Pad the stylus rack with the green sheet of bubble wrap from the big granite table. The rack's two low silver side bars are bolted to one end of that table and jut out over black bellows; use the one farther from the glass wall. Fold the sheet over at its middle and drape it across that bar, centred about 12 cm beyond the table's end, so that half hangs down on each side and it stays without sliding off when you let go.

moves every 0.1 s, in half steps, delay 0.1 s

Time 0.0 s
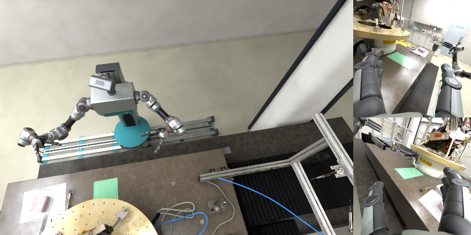C560 R275826369584507446453459422126t500425645i523574647m500574647r477574647e238896436 L454808376422507437437484576126t500576645i523426647m500426647r477426647e497880445

hold
R500496500 L500496500
R500488500e500488500 L500488500e500488500
R500476500e502476501 L500476500e499476502
R502466501e502464501 L502466501e499466502
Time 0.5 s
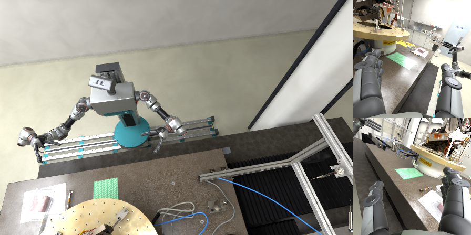C560 R275823369584507446453459422126t500425645i523574647m500574647r477574647e237893435 L454805376422507437437484576126t500576645i523426647m500426647r477426647e497877445

R502456501e498458499 L502456501e500456500
R500446500e495450496 L500446500e502448497
R498448499e495450496 L498448499e502450497
R500460500e500460500 L500458500e500460500
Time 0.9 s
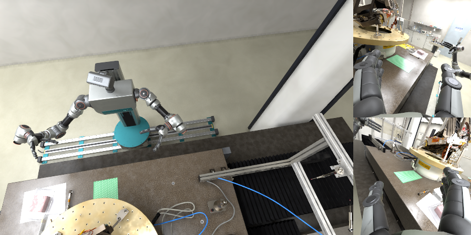C560 R275813369584507446453459422126t500425645i523574647m500574647r477574647e237886435 L454795376422507438437484576126t500576645i523426647m500426647r477426647e498869444

R500462500e502462501 L500462500e499462502
R500456500e500456500 L500458500e500458500
R500454500e498456499 L500456500e500456500
R499460502e500460500 L499460502e500460500
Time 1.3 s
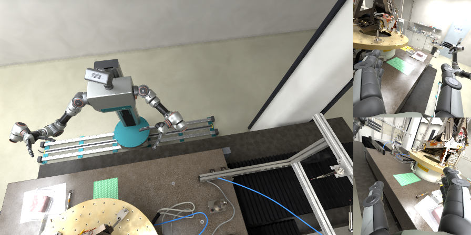C560 R275804369584507446453459422126t500425645i523574647m500574647r477574647e237876435 L454786376422507438437484576126t500576645i523426647m500426647r477426647e498860444

R500462500e500462500 L500460500e500460500
R500464500e502462501 L500462500e500462500
R500460500e500460500 L500460500e500460500
R500460500e500460500 L500460500e500460500
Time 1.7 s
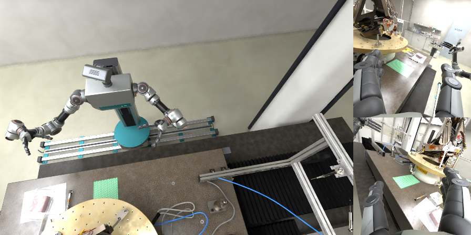C560 R275794369584507446453459422126t500425645i523574647m500574647r477574647e237865435 L454777376422507438437484576126t500576645i523426647m500426647r477426647e498849444

R500460500e500460500 L500460500e500460500
R500462500e502462501 L500462500e499462502
R500460500e502460501 L500460500e500460500
R500462500e502462501 L500462500e500462503
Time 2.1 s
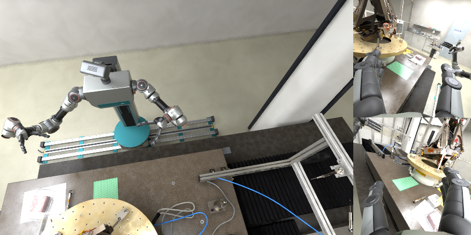C560 R275786369584507446453459422126t500425645i523574647m500574647r477574647e237856435 L454768376422507437437484576126t500576645i523426647m500426647r477426647e498840444

R500470500e505468504 L500470500e499468504
R500482500e505480504 L500482500e499480504
hold
hold
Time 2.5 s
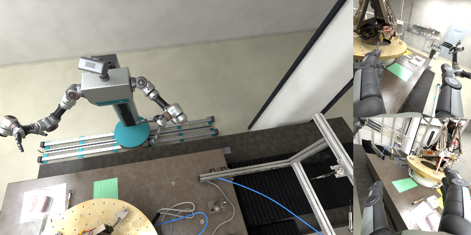C560 R275781370584507446453459422126t500425645i523574647m500574647r477574647e238852436 L454764376422507437437484576126t500576645i523426647m500426647r477426647e497836445

hold
hold
hold
B500500501
B500497507
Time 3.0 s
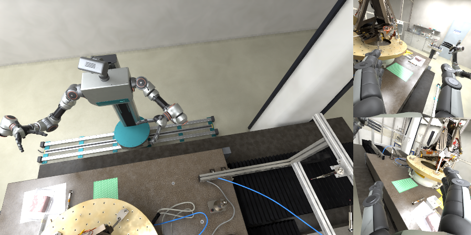C560 R275781369584507446453459422126t500425645i523574647m500574647r477574647e238852436 L454763376422507437437484576126t500576645i523426647m500426647r477426647e497836445

B500493516
B500489526
B500486536
B499482545
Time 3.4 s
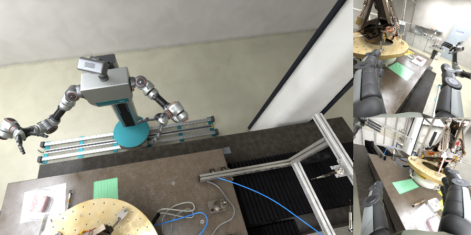C560 R280781364587507451457459419126t500425645i523574647m500574647r477574647e239852426 L458763381426507433433484572126t500576645i523426647m500426647r477426647e498836454

B498478553
B497474561
B496471567
B494469572
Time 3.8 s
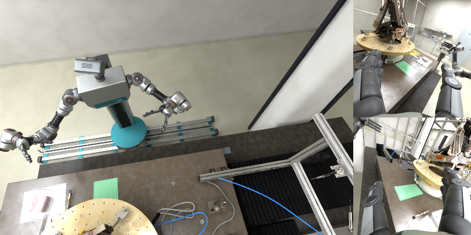C560 R295781351594507466472459413126t500425645i523574647m500574647r477574647e245852403 L468763397438507421422484560126t500576645i523426647m500426647r477426647e494836478

B492468575
B490467578
B487467580
B485468580
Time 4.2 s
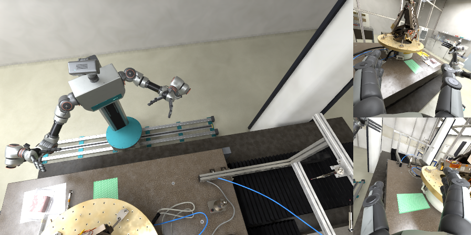C560 R318781339599507489493459409126t500425645i523574647m500574647r477574647e257852379 L475764425458507409410484540126t500576645i523426647m500426647r477426647e481836511

B484469578
B483472575
B482475572
B482478567
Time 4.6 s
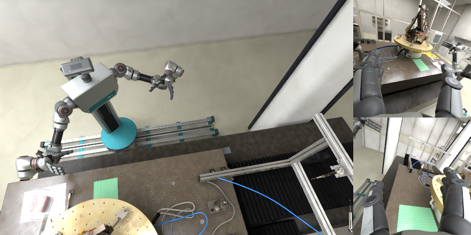C560 R338781337599507509511459410126t500425645i523574647m500574647r477574647e268852366 L475763453478507403403484521126t500576645i523426647m500426647r477426647e466836535

B483481560
B485484553
B487487545
B489490536
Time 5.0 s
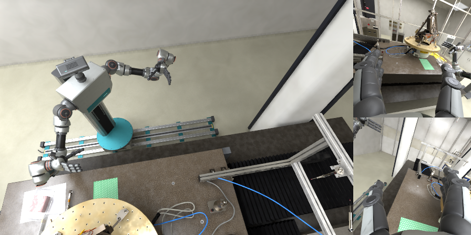C560 R359781342595507529530459414126t500425645i523574647m500574647r477574647e286852355 L469763483498507400401484501126t500576645i523426647m500426647r477426647e442836563

B492494526
B495496516
B498498507
hold
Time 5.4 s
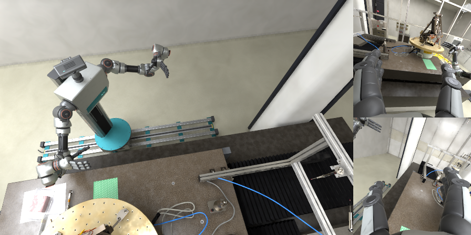C560 R366781345593507536535459416126t500425645i523574647m500574647r477574647e291852353 L466763493505507400401484494126t500576645i523426647m500426647r477426647e436836569

hold
hold
hold
hold
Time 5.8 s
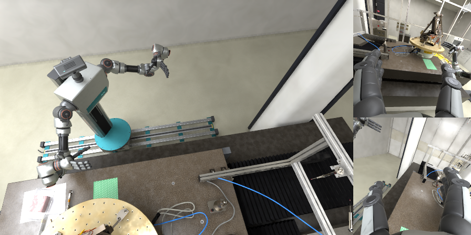C560 R366781345593507536535459416126t500425645i523574647m500574647r477574647e291852353 L466763493505507400401484494126t500576645i523426647m500426647r477426647e435836569

hold
R497538482501506511500t500502500i500498500m500498500r500498500
R493576464503512522500t500508500i500492500m500492500r500492500
R489590456503514525500t500512500i500488500m500488500r500488500
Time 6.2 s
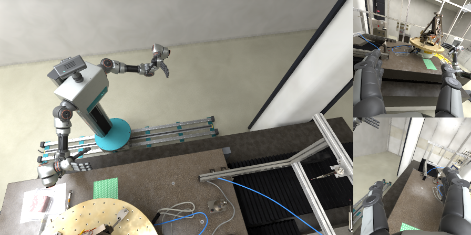C560 R366787342594512533535462415126t500426645i523572647m500572647r477572647e289853354 L466764493505507400402484494126t500576645i523426647m500426647r477426647e435836569

R489588456503514525500t500507501i500499500m500499500r500499500
R491588457503514525500t500513503i500495502m500495502r500495502
R492588458502514527500t500499499i500497499m500497499r500497499
R491588457502514527500t500499498i500498499m500498499r500498499
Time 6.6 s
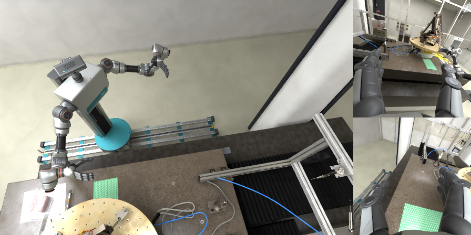C560 R364807332593528524532470410108t500438647i523564648m500564648r477564648e280856358 L466763493505507400401484494126t500576645i523426647m500426647r477426647e435836569

R491590457502514527500t500498498i500499499m500499499r500499499e473508512
R491590457502516527500t500507501i500497501m500497501r500497501e477506510
R492588455503516525500t500523502i500488502m500488502r500488502
R493586454503514525500t500502500i500499500m500499500r500499500
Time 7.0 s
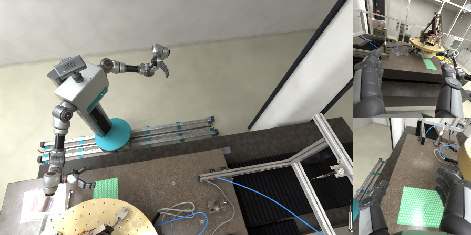C560 R361829321587547514527479406097t500443647i523558648m500558648r477558648e273858361 L466763493505507400401484494126t500576645i523426647m500426647r477426647e435836569

R496586453501512524500t500510500i500495500m500495500r500495500
R499584450503512522500t500489497i500505498m500505498r500505498
R501582447501512521500t500491498e501494496
R504578440501512518500i500505499m500505499r500505499
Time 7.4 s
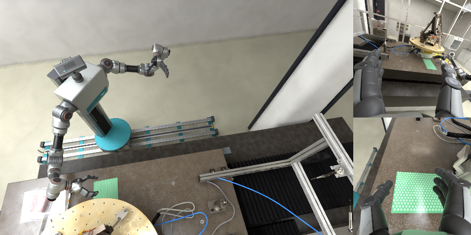C560 R361848310579561508522485404099t500442646i523558647m500558647r477558647e271857360 L466763493505507400401484494126t500576645i523426647m500426647r477426647e435836569

R509570441502510514500
R507542462
R503512487498502503500
R500500500
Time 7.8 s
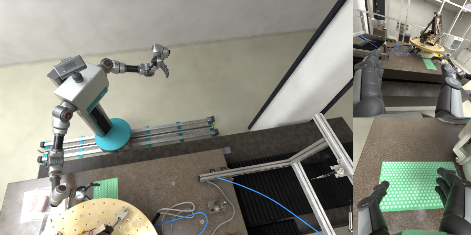C560 R362858302575566506519487403105t500438645i523561647m500561647r477561647e273855358 L466763493505507400401484494126t500576645i523426647m500426647r477426647e435836569

hold
R504504495
R518532474
R531560451500502500500
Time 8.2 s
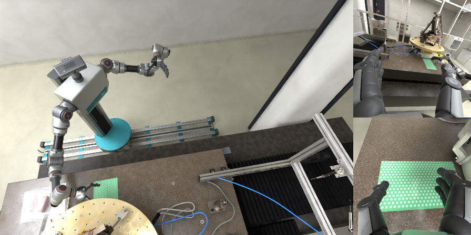C560 R363861300575566505519487403105t500438645i523561647m500561647r477561647e274855358 L466763493505507400401484494126t500576645i523426647m500426647r477426647e435836569

R530566452e545506495
R522556466
R512542484
R504530495
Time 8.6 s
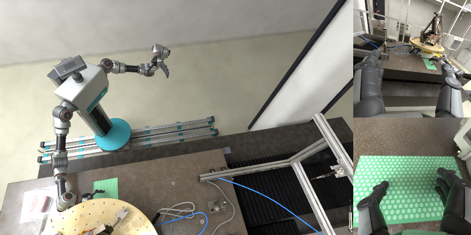C560 R368873292575566505518487403105t500438645i523561647m500561647r477561647e282856357 L466763493505507400401484494126t500576645i523426647m500426647r477426647e435835569

R500516500
R500508500500502500500
R500508500
hold
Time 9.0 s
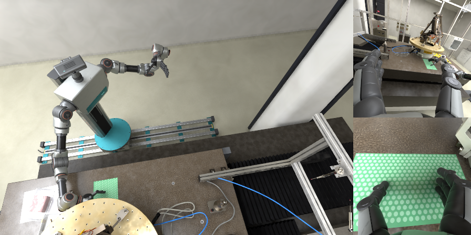C560 R368874292575566505517487402105t500438645i523561647m500561647r477561646e282856357 L466763494505507400401484494126t500576645i523426647m500426647r477426647e435836569

Rt500504500i500497500m500497500r500497500
Rt500510500i500492500m500492500r500491500
R503508500t500513500i500488500m500488500r500487500
R503508500497500500500i500488500m500488500r500487500
R500508500497500500500i500488500m500488500r500486501
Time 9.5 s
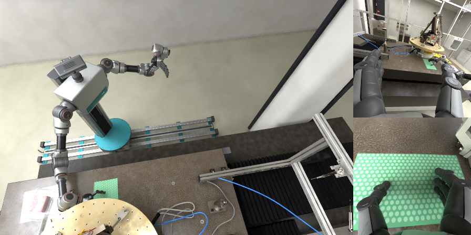C560 R368874292575566504517486402088t500445645i523551647m500551647r477556646e282857357 L466763493505507400401484494126t500576645i523426647m500426647r477426647e435836569

R498508499497500500500t500506500i500495500m500495500r500487501
R500508500497500500500t500507500i500495500m500495500r500493500
R500510500497500500500t500509500r500494500
Rr500495500
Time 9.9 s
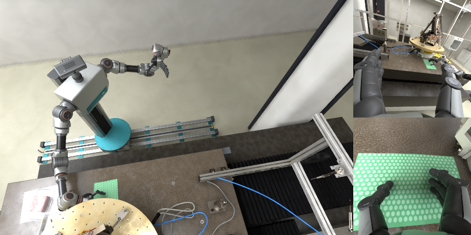C560 R368874292575566503517484403077t500449645i523544647m500544647r477548646e281857358 L466763494505507400401484494126t500576645i523426647m500426647r477426647e435836569

Rt500505500r500494500
Rt500504500
Rt500501500r500499500
Rt500514500i500493500m500493500r500492501
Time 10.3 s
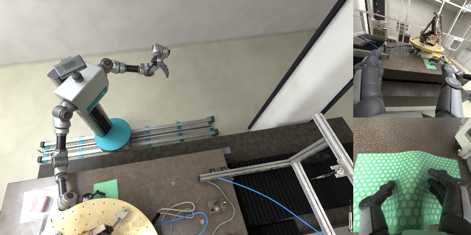C560 R368874292575566502517483403071t500453644i523542647m500542647r477547646e281857358 L466763494505507400401484494126t500576645i523426647m500426647r477426647e435836569

Rt500527497i500486499m500486499r500485500
R501508498497500500500t500537491i500480497m500480497r500478498
Rt500533489i500480496m500480496r500474497
R500508503500500500500t500525490i500482496m500481496r500471496
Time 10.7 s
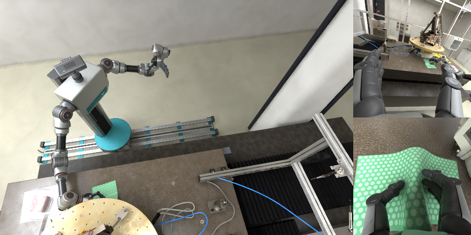C560 R368874292576566500517481403020t500485639i523523644m500523644r477538646e280858358 L466763493505507400401484494126t500576645i523426647m500426647r477426647e435836569

R500510503500500500500t500516494i500485497m500484497r500473496
R500510503500500500500t500511497i500487498m500487498r500476496
R500512503502500501500t500508499i500490499m500489498r500479496
R500512503502500501500t500509497i500492499m500487497r500481496
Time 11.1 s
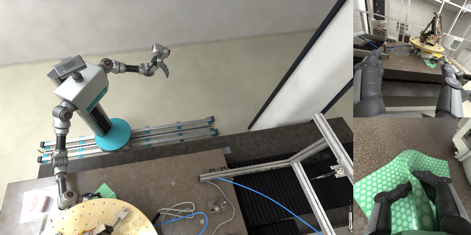C560 R368874292576565499517478404000t500497636i523507642m500514644r477521645e280858359 L466763493505507400401484494126t500576645i523426647m500426647r477426647e435836569

R500514503502500501500t500507498m500488497r500484497
R500514503500500500500t500504500i500498501m500489498r500488498
R500514503500500500500t500499502i500502502m500492498r500492499
R500514503500500500500t500496504i500504503m500494499r500494500
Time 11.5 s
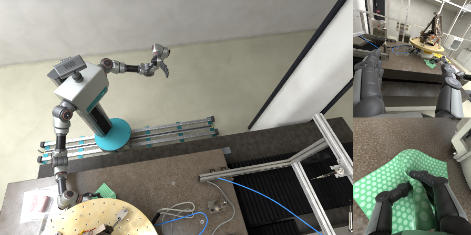C560 R368874292576565497517475405000t500496638i523504643m500513646r477518645e279858359 L466763494505507400401484494126t500576645i523426647m500426647r477426647e435836569

R500514503500500500500t500494504
R502514501499500502500t500494504i500503502m500495499r500495500
R502514501499500502500t500495502m500497499
R502514501500500500500t500496502i500502501r500496500
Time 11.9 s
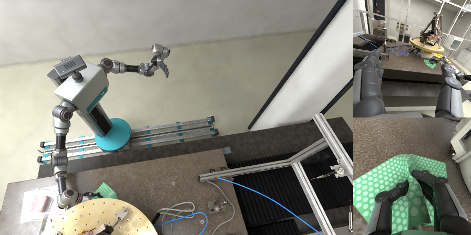C560 R368874292576564494517472406003t500490642i523508645m500510646r477518646e278859360 L466763494505507400401484494126t500576645i523426647m500426647r477426647e435836569

R502512501m500499500
R503510500t500497501r500497500
R503508500m500500501
R503506500t500498501i500501500
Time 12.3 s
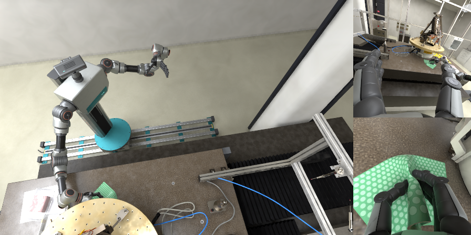C560 R368874292576564494517471406005t500487644i523509646m500510646r477518646e278860361 L466763493505507400401484494126t500576645i523426647m500426647r477426647e435836569

R503504500t500498501m500501500
R502502501
R502496504
R499472520504500501500r500498500e496500502
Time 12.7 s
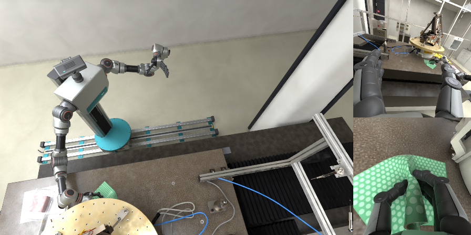C560 R368873292576564495517472405007t500485644i523510646m500511646r477516646e277859360 L466763493505507400401484494126t500576645i523426647m500426647r477426647e435836569

R495444535507500501500
R492432542508502499500
R492430542508502499500
R495426539508500499500
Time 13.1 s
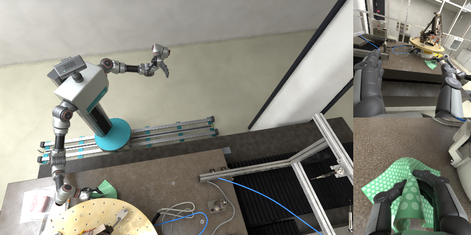C560 R367862299576565496515476404008t500485645i523510646m500511646r477515646e275858360 L466763493505507400401484494126t500576645i523426647m500426647r477426647e435835569

R496422537510500500500e497478485
R498414534513502500500e503474480
R499408533513502500500e506466474
R501406531513500500500e506458469
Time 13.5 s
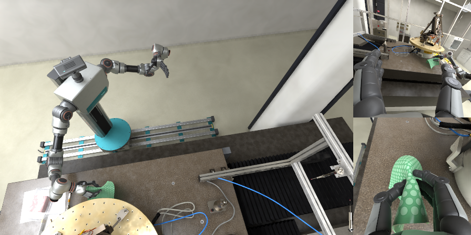C560 R366841308576565500514485402008t500485645i523510646m500511646r477515646e273851355 L466763493505507400401484494126t500576645i523426647m500426647r477426647e435836569

R499406530513500500500e509454469
R499404530513502500500e511452470
R501404531513502500500e511448470
R501404531513502500500e512444472
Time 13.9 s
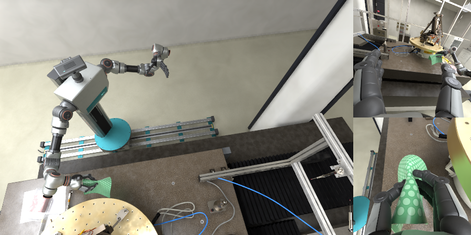C560 R366823314576565505512493401008t500485645i523510646m500511646r477515646e275844351 L466763493505507400401484494126t500576645i523426647m500426647r477426647e435835569

R499410527513502500500e513446474
R499444517
hold
hold
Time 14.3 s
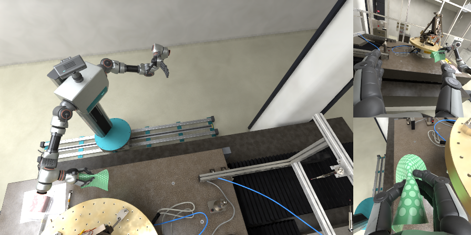C560 R366808319576565508511499401008t500485645i523510646m500511646r477515646e277833345 L466763493505507400401484494126t500576645i523426647m500426647r477426647e435836569

hold
hold
hold
hold
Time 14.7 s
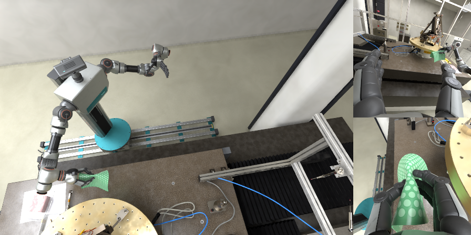C560 R366808319576564508511500401008t500485645i523510646m500511646r477515646e277833345 L466763493505507400401484494126t500576645i523426647m500426647r477426647e435835569

hold
hold
hold
hold
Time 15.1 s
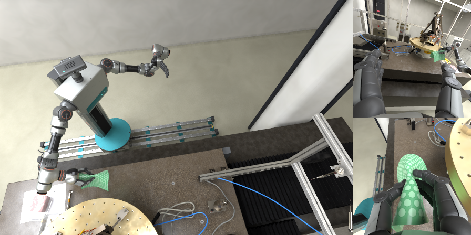C560 R366808319576564508511500401008t500485645i523510646m500511646r477515646e277833345 L466763493505507400401484494126t500576645i523426647m500426647r477426647e435835569

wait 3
B502502500
B506505500
B511508500
B515510500
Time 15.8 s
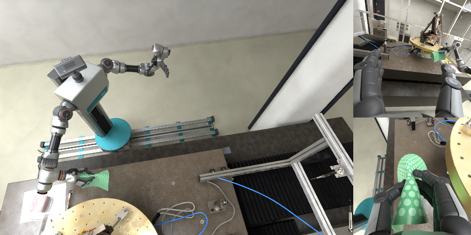C560 R368808320576564508511500401008t500485645i523510646m500511646r477515646e280833346 L467763494505507400401484494126t500576645i523426647m500426647r477426647e438835570

B518513500
B522517500
B526519500
B530521500
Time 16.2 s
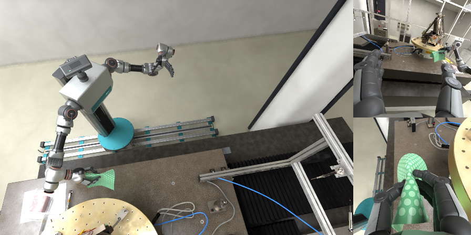C560 R378808321576564508511500401008t500485645i523510646m500511646r477515646e291833348 L478763495505507400401484494126t500576645i523426647m500426647r477426647e450835572

B533524500
B536527500
B539529500
B543531500
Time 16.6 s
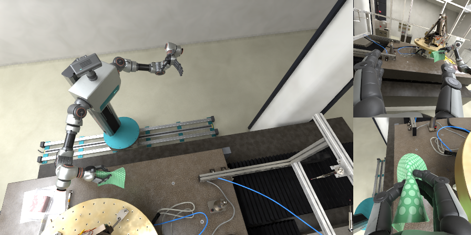C560 R397808324576564508511500401008t500485645i523510646m500511646r477515646e310833351 L496763498505507400401484494126t500576645i523426647m500426647r477426647e469835575

B546533500
B548535500
B550536500
B552538500
